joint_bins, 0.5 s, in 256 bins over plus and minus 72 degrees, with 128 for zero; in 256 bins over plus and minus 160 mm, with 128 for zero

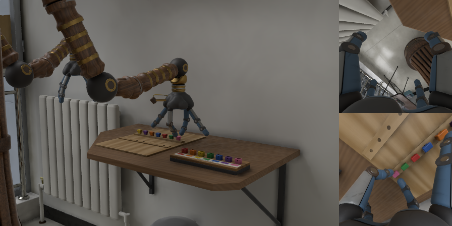R joints 56 19 -42 89 13 -103 -3, 604 -470 51, 0 0 -100, 99 -17 0, 23, tips 0 -21 178, 144 0 160, 0 21 179, -145 0 159. L joints -68 29 66 107 -29 -116 81, 592 85 175, 0 0 -100, 0 -100 0, 195, tips 0 110 179, 110 0 179, 0 -110 179, -110 0 179. Torso joints 519. Camera -939 -1260 432, 87 47 -17, 48 -88 0

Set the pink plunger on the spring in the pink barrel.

130 128 125 125 129 131 129 15 128 133 128 128 128 128 128 123 128 129 128 129 128 128 128 128 128 128 128 255 128 128 128 128 128 128 128 128 128 128 128 128 128
